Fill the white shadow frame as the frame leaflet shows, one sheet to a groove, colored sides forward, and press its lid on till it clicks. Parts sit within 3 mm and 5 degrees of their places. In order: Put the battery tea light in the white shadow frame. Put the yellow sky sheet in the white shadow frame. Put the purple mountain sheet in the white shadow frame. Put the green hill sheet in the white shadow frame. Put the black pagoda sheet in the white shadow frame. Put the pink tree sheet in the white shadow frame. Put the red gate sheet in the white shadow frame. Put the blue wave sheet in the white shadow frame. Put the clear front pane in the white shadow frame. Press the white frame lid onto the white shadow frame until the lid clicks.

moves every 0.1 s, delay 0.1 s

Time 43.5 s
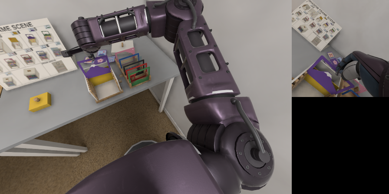C557 R437575347484598515451479585000t513537603i519545605m505545605r492536547l482535543e524529325

R492526495503500493500
R492538495503500493500e481514500
R495541497e486517501
R499536498
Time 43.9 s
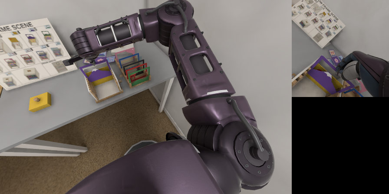C557 R436583346491598518450480584000t513537603i519545605m505545605r492536547l482535543e519533325

R500525498
R500513498
hold
hold
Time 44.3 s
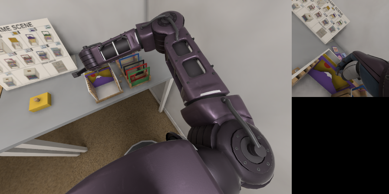C557 R435594346492598518449480584000t513537603i519545605m505545605r492536547l482535543e517538325

R500499499
hold
Rt501520491i498489495m499489494
Rt500501500i500499500m500499500
R500500498t500498500i500502500m500502500
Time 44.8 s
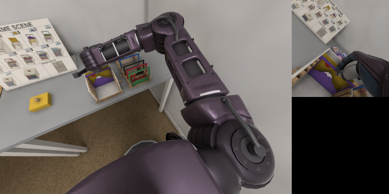C557 R436595346492598518449480584000t513537603i519545605m505545605r492536547l482535543e517539326

Rt500497499i500504500m501504500
R500500498t500492500i500508500m501508500r500500501l500500501
Rt500491500i500508500m501509500r500497503l500500503
Rt500493501i501504500m501509501r500498505l500499503
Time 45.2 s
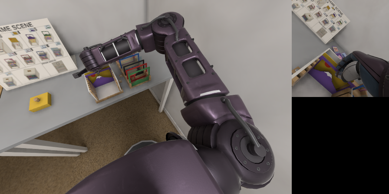C557 R436595346492598518450480584003t512532603i519550605m505547604r492536547l482535543e517539326

Rm501508501r500499503l501498505
Rr500500502l501498503
R499499499m500507501r500500502
R500495498m500506502l500500501
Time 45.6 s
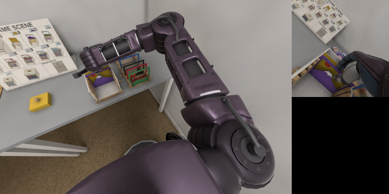C557 R436595346492598518450480584014t512525604i520553605m506552604r492534551l482534547e517539326

R500490497r500500502l500500502
R505481498m500503502r500500502
R513472498m500497500
R528472499500501500500m500495500r500500501
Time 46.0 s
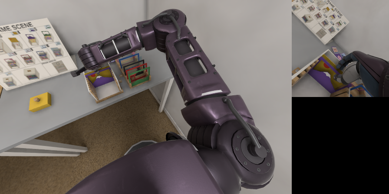C557 R437591345492598518449480584018t513525604i520553605m506558606r492533554l482533550e518536325

R543485501r500500501e544488503
R554497504499502500500e552493502
R559502506
R559503505499502500500
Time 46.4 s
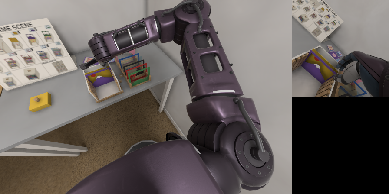C557 R451584346491598519451480585015t513525604i520554605m506554606r492533555l482533550e533532326

R559503505
R559503505499502500500e561505487
R559503505e560507482
R551510504499502500500e552511482
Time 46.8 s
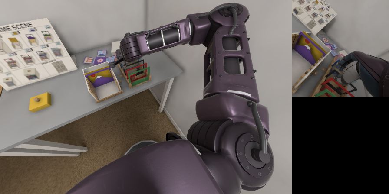C557 R475585348491598518453480586015t513525604i520554605m506553606r492533555l482533550e557534323

R539520503e538516486
R523527502
R510525501
R502518499
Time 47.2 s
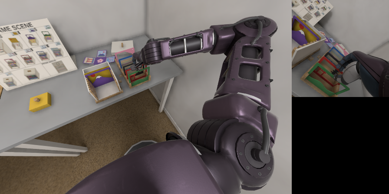C557 R490590350491598517454481587015t512525604i520554605m506553606r492533555l482533550e572539318

R500508499
hold
hold
hold
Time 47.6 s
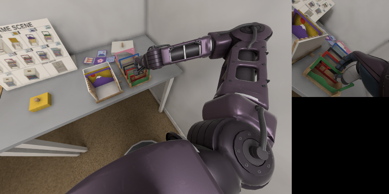C557 R492597350491598517454481587015t512525604i520554605m506553606r492533555l482533550e572542318

Rt500505500i500496500m500494500
hold
Rt500505500i500496500m500494500
Rt500505500i500495500m500494499
Rt500505500m500494499
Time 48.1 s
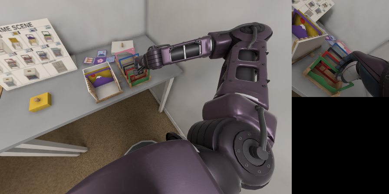C557 R492596350491598517454481587006t513530605i520550605m506548606r492533555l482533550e572542318

Rt500505500i500495500
Rt500502500i500495500m499500500
Rt501508497i499497499m499495498
R499495499t503525488i497490495m498487493r500501498l500500498
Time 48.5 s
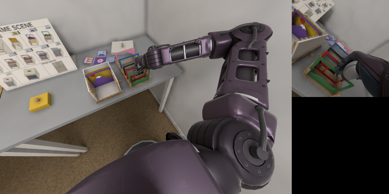C557 R492596350491598517454481587000t513533605i520545606m506545606r492533555l482533550e572542318

R499487499t506537476i495483490m498480487r500500497
R499476499t507539472i496481488m497479485l501500498
R499466499i495480489m496478485r500500498l501500498
R499457499r500500498e505478493
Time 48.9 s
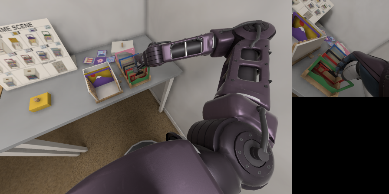C557 R492593350491598517454481587000t513536604i520544605m507544606r492534553l482533549e573540317

R499449499t506537474r500500498l500500498e504475492
R494446498i495479488m498477484r500500498l500500498e498473494
R485446497499500501500e489473498
R471458495r500500498l500501498e476474504
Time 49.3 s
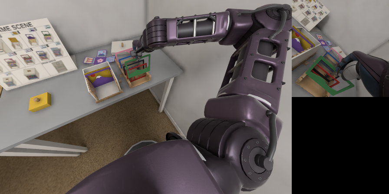C557 R491573350491598517454481587000t513536604i520545605m505544606r492534551l482533546e573531315

R456475494499500502500e462477510
R446489493499500502500
R441497492499500502500r500501499l500501498
R442500491499500503500
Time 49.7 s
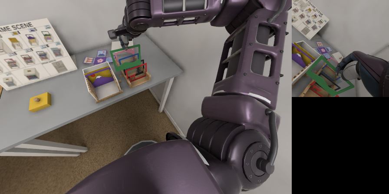C557 R476562348489598515455481587000t513536604i519545605m505544605r492533549l482534544e560521318

R442500491499500503500
R442500492499500503500e446496504
R443500491499500503500r499501499e447497500
R451506492e455501499
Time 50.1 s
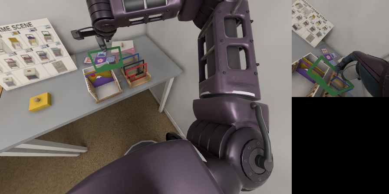C557 R454562345486598513455482588000t513536604i519545605m505544605r492534548l482535543e539519322

R468515494500500502500
R485517497
R495510499
R499502499
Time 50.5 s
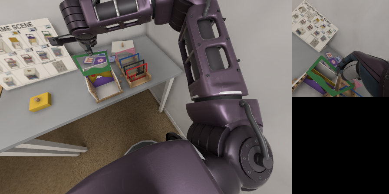C557 R440566344484598512456482588000t513536604i519545605m505544605r491535547l482535543e525521322

hold
hold
R499502500502497501500
R498504501504494502500
